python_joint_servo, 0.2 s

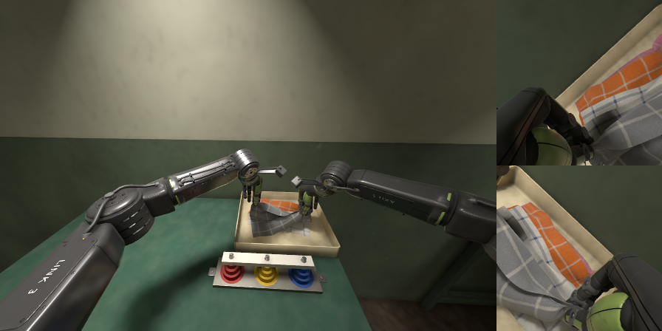R joints 99 41 -99 88 -105 60 -135, 601 -185 890, -5 2 -100, 99 14 -5, 0, tips 17 42 125, 22 54 127, 7 53 126, -12 47 122, -28 49 110. L joints 91 11 -83 68 64 -73 50, 624 -8 912, -5 -2 -100, -99 17 5, 0, tips 17 -40 125, 22 -51 126, 6 -49 124, -13 -47 122, -28 -49 109. Torso joints 308. Base. Camera 115 2 1308, 90 4 -44, 4 -100 0
right.servo_j([1.733, 0.719, -1.734, 1.528, -1.832, 1.044, -2.361])
right.gripper.move(0.000)
right.move_thumb(0.017, 0.042, 0.125)
right.move_index(0.022, 0.054, 0.127)
right.move_middle(0.007, 0.053, 0.126)
right.move_ring(-0.012, 0.047, 0.122)
right.move_little(-0.028, 0.049, 0.110)
left.servo_j([1.591, 0.196, -1.442, 1.188, 1.109, -1.273, 0.873])
left.gripper.move(0.000)
left.move_thumb(0.017, -0.040, 0.125)
left.move_index(0.022, -0.051, 0.126)
left.move_middle(0.006, -0.049, 0.124)
left.move_ring(-0.013, -0.047, 0.122)
left.move_little(-0.028, -0.049, 0.109)
torso.move(0.308)
base.move(0.000, 0.000, 0.000)

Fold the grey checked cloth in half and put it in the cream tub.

right.servo_j([1.725, 0.671, -1.720, 1.418, -1.724, 1.094, -2.452])
right.move_thumb(0.021, 0.081, 0.102)
right.move_index(0.019, 0.028, 0.113)
right.move_middle(0.005, 0.040, 0.119)
left.servo_j([1.587, 0.157, -1.423, 1.083, 1.165, -1.286, 0.800])
left.move_thumb(0.021, -0.082, 0.101)
left.move_index(0.018, -0.027, 0.114)
left.move_middle(0.005, -0.039, 0.119)
left.move_little(-0.027, -0.050, 0.109)
